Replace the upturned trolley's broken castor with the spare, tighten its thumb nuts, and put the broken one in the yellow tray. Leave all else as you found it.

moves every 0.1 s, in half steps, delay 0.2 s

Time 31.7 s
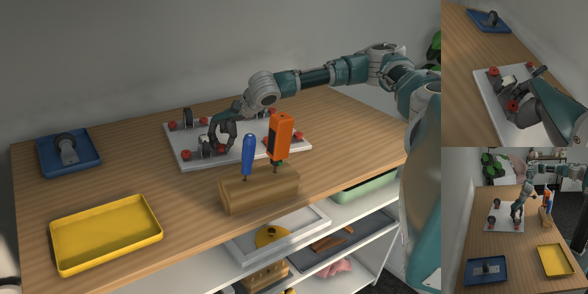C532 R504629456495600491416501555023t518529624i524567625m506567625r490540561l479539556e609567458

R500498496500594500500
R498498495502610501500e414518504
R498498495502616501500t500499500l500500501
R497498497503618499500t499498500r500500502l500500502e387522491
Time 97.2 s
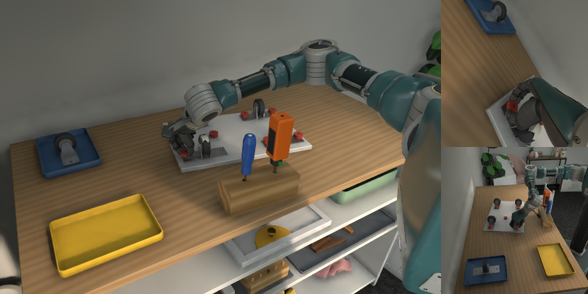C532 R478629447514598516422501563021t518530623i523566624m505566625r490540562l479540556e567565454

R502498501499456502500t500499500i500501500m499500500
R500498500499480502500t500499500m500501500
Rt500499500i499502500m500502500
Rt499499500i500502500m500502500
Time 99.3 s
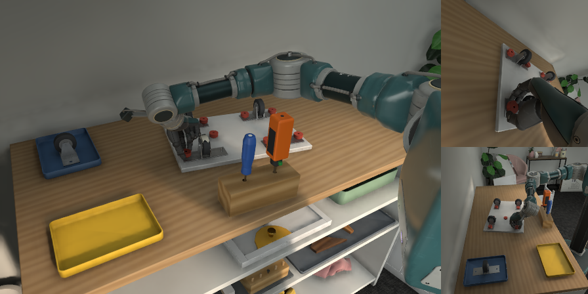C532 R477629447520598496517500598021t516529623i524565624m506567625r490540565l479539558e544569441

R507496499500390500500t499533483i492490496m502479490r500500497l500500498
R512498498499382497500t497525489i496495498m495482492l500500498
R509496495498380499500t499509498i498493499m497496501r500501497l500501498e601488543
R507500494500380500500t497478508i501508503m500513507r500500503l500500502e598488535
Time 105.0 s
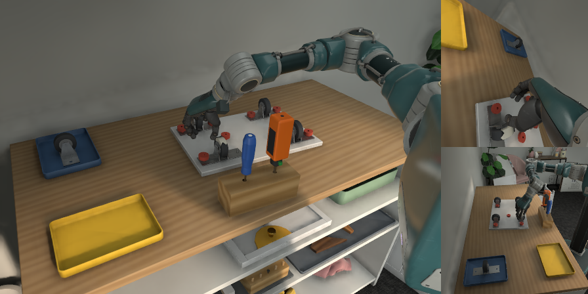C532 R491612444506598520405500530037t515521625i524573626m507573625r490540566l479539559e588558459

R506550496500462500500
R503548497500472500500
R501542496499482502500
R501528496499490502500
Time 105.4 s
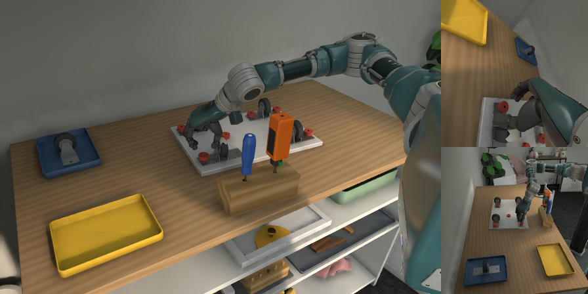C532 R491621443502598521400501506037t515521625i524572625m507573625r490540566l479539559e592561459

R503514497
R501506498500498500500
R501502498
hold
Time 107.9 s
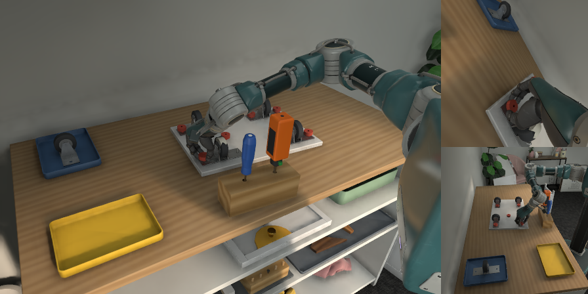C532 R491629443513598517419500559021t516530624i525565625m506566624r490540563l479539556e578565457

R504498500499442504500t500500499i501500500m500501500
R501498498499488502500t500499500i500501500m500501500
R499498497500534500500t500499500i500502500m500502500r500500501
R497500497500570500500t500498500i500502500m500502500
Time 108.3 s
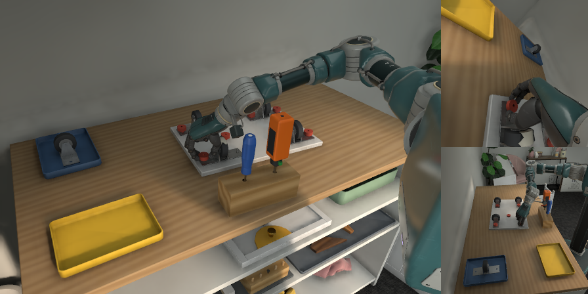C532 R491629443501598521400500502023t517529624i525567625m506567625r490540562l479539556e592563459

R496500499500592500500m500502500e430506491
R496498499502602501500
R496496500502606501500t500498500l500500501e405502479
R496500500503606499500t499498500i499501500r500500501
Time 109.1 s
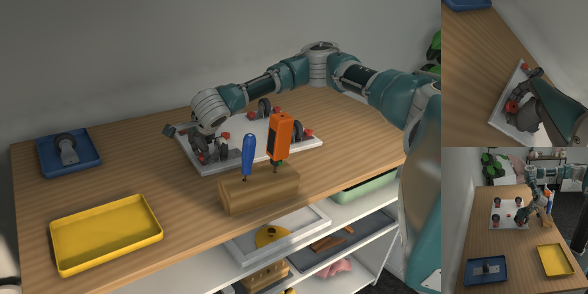C532 R490629443519598507466500594030t516525624i524569625m506570625r491540564l479539557e564567453

R504500495501444498500t502519494i499490497m499491497r499501498l500501498e536486517
R504498495500414500500t503530488i498484495m499485494r500500497l501500497
R506498496500400500500t502528489i498485495m499487494
R506498496500396500500t501526491m500487495r500500497l501501497e593490527
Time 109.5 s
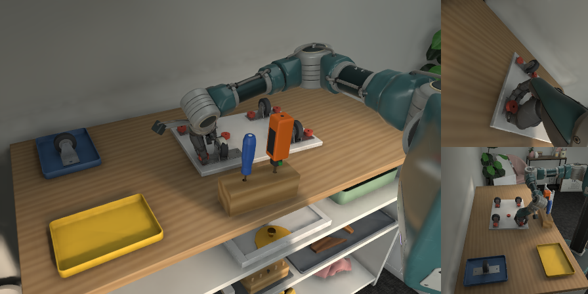C532 R490629443520598506469500595024t516528624i524566625m506567625r490540566l479539559e563566453

R506498496500396500500t499523492i498486496m500488495r500500497l501500498
R507498499498396499500t498521493i498488497m500489496l500500498
R507498499497400501500t499514496i499492498m500493498l500500499
R504498500499430502500t500505499i499497499m500497499r500500501
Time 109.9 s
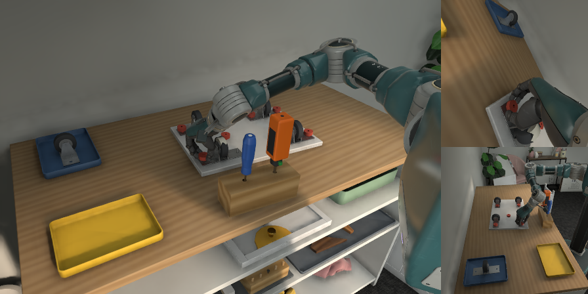C532 R490629443511598519413500549021t517529624i524565625m506566625r490540562l479540555e581564458

R504498501499462502500t501500500i500501500m500500499l500500501
R502500501499482502500t501499500m500501500
Rt500499500i500501500m500502500
Rt499498500i500502500m500502500
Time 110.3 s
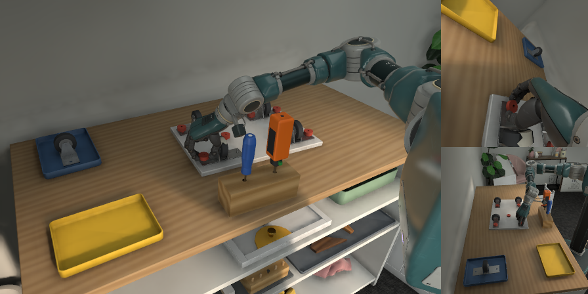C532 R491628443500598521400500499024t517528624i524567625m506567625r491540561l479539554e592564459

Rt499497500i500503500m500503500
R501498498m500502500
Rt499497500m500501500r500500501l500500501
R501498496500514500500r500500502l500500502e491492501
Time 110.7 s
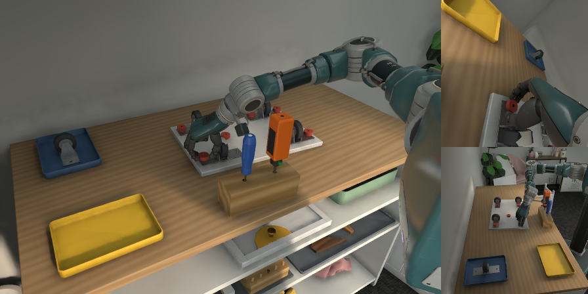C532 R491629444499598521400500496029t517526624i524569626m506570625r491540562l479539555e593564459

R500498496501536498500t498499500l500500503
R497498497501564498500r500500502l500500502
R495498496500590500500l500500502
R494498498502608501500r499500502
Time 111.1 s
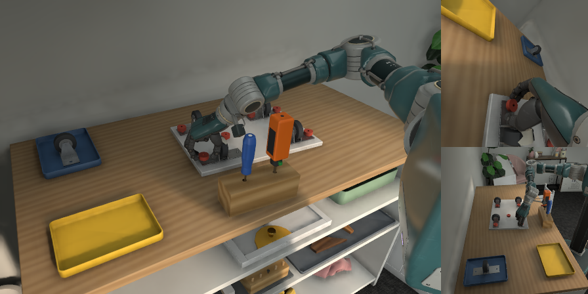C532 R491628444502598521400500508032t517523624i524571626m507571625r491540563l479539557e591563459

R494498500503616499500e395510477
R496500499503616499500
R497498501503618499500e400510464
R500498500503608499500t500505500i499494500m500495500
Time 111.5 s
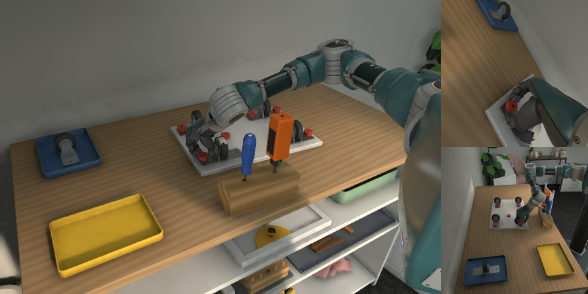C532 R490629443515598513433501574032t515523624i524571626m507571625r490540565l478539559e573565456

R500496500503584497500l501500501e435496468
R501498498501552498500e459476479
Rt501510497i499495498m500496498r500501499l501500500
R503498497501500498500t502523492i499490496m499490495r500500497l500500497e494488498
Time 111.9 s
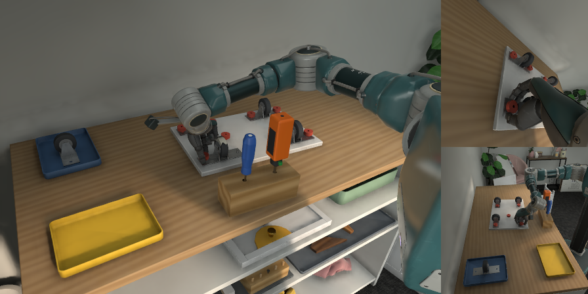C532 R490628443520598499503500600026t515526624i524567626m507567625r490540566l478539559e556566449

R501494496501492498500t503529489i498486495m499486494l501500497
R501492496500482500500t502529489r500500497
R501492496500468500500t502530488i498485495m499485494r500500497l501501497
R504492495500448500500t501528489m500486494
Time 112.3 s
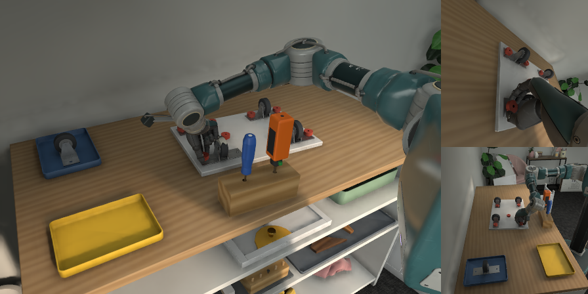C532 R490628443521598498509500600022t516529624i524565625m506567624r490540564l479539557e554563448

R504492495500424500500t500525491i499487496m500488495r500500497
R504492495499406502500t500520493i499489497m500490496r500501497l500500498
R504494495499396502500t499516495i499492498m500492497l500500498
R506494496500392500500t498513496i498494498m500494498r500501497l500500498
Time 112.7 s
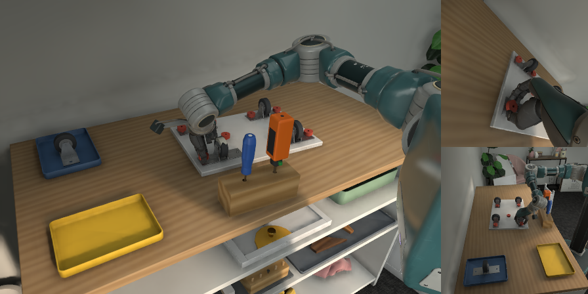C532 R490628443520598506472500596022t517529624i524565625m506566625r490540561l479540555e561561452

R506494496500394500500t498510497i498495498m500495498l500501498e599496522
R505494498499402502500t497508498r500501498
R505492498499414502500t498511497i499493498m500494497
R504490500499432502500t499518494i499489497m500490496r500502499
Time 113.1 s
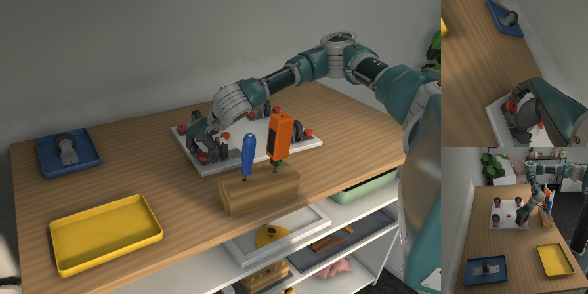C532 R491628443511598518413501549023t517529624i524567625m507567625r490541557l479540552e580561458

R502490501499456502500t499523492i499486496m499487495
R500490500499476502500
R500490500499490502500t499524491i498485496m499486495l500501499
Rt499523492i498486496
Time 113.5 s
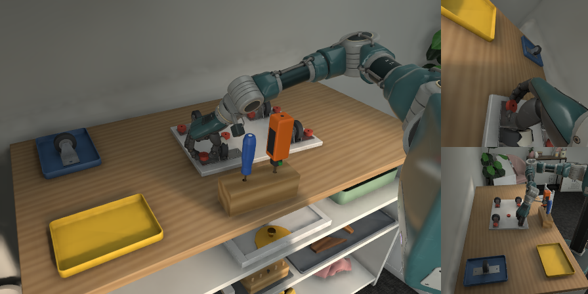C532 R491628443501598521400501501022t517530624i524566625m507567625r490542556l478541551e592561459

Rt499521493i498488497m500488496
Rt498518494i498490497m500490496
R501492498t497512496i498493498m500493497
R501496498500504500500t497508498i498494499m500495498
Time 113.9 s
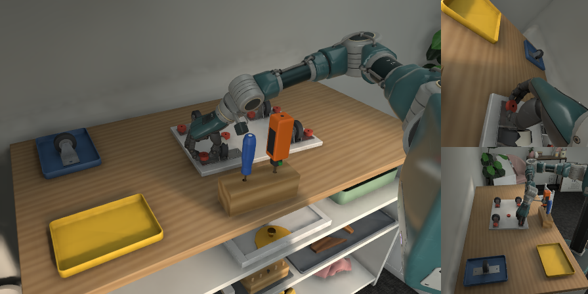C532 R491628443500598521400500496022t516529624i525566625m506567625r490543556l478542551e592561459

R500500500500506500500t499505499i499497499m500497499
R500500500502506501500t501501500i500499500m500499500
R500502500t501500500i501501500m500501500
R500502500500500500500t501499500i501502500m500501500
R503500499500496500500t500499500i500502500m500502500
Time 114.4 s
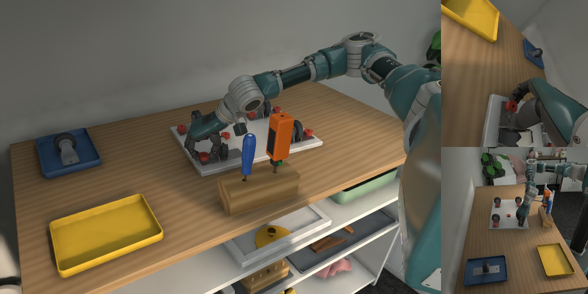C532 R491628443500598521400500500024t515528624i524566625m506568625r490543556l478542551e592561459

R503500499500494500500t500498500i500503500m500503500
R501500498500494500500t499495500i499504500m500504500r500498502l500499501e503492499
Rr500498506l501498505
Rm500501500r500500505l500498504
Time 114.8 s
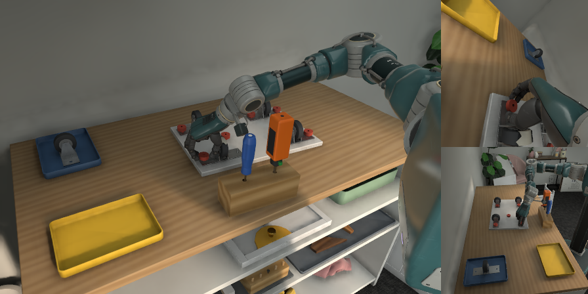C532 R491628444499598521400500498028t516527624i525569626m506570626r490543556l478542551e592561459

Rr500499503l501498506
Rm500499500r500500502
R500498496500512500500i500499500l501499504
R500498496500534500500r500500502l500500502
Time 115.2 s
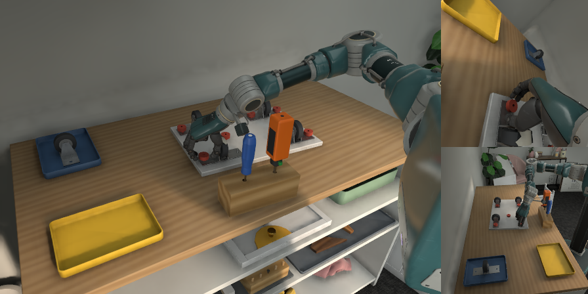C532 R491628444499598521400500496035t516522624i524572626m506572626r490541561l478540555e592560459

R498498495500560500500r500500502
R497498497501588498500l500500501
R494498498503606499500r500500502e406502486
R494498500503614499500
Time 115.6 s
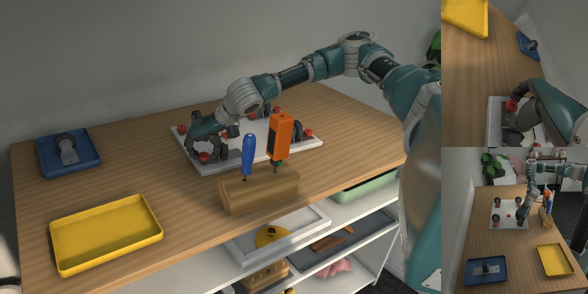C532 R491628443504598520402500520035t516522624i524571626m506572625r490541563l479539559e588561459

R496498500503618499500e393506470
R499500502503618499500r500500501
R499496502503608499500t499504500i500495500m500495500e414512463
R501498498503586499500t499505500i500494500
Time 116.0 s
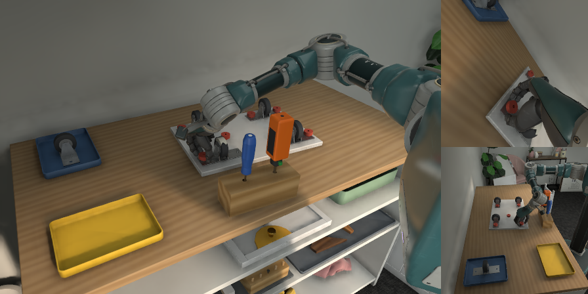C532 R490629443518598510448501586034t516522624i524571626m506572625r490541565l479539560e567562454

R501496498503558499500m500494500
Rm500498499e478486489
R501498496501502498500t501512497i499494498m500493497r500500498l500501498
R501494496500492500500t502522493i498489497m499490496r500500497l501500497
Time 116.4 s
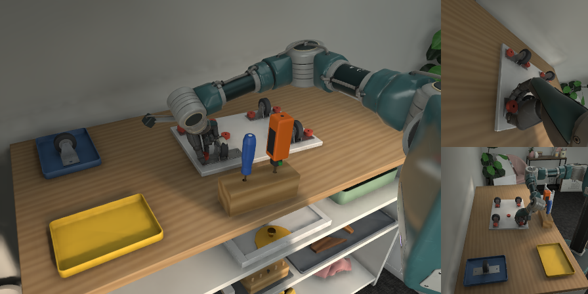C532 R490628443520598498510500600026t515526624i524567626m506568626r490541566l479539560e554564448

R501494496500482500500t502522492i498489496m499489495
R501494496500468500500t502521493i498487496m499488496r500500497l501501497
R501494496500450500500t501519494m500489496r499500497l501500497
R502494494500426500500e552484525
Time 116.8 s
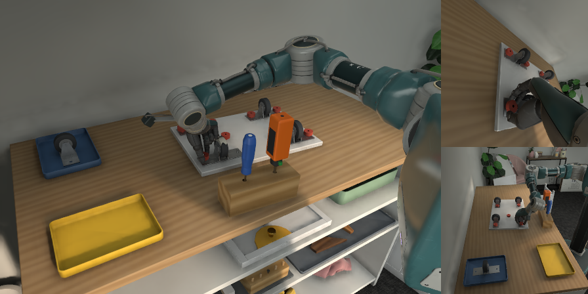C532 R490628443521598499505500600022t516529624i524566625m506566625r491541563l479539557e554561449

R504494495500408500500t500517495i499490497m500491497r500500497l500500498
R504494495498398499500t499513496i499492498m500493498l500500498
R504494495498394499500t499511497i499494498m500495498r500501497
R506494496499394502500t498508498i499495499l500501498
